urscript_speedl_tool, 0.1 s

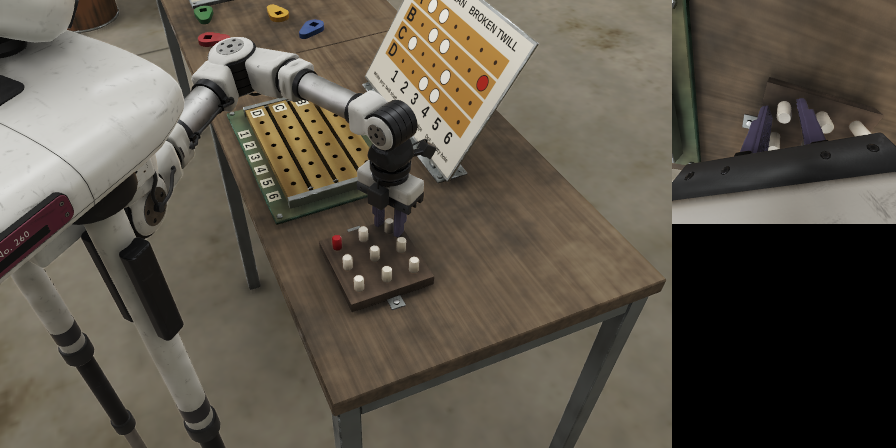R 56 823 806, -1 100 0, 77 0 -63, 33. Base. Camera 1722, -4 71 70, 100 5 0

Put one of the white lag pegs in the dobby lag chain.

speedl(in_tool([0.000, 0.000, 0.000, 0.00, 0.00, 0.00]), a=5)
rq_move(255)
set_base([0.000, 0.000, 0.00])
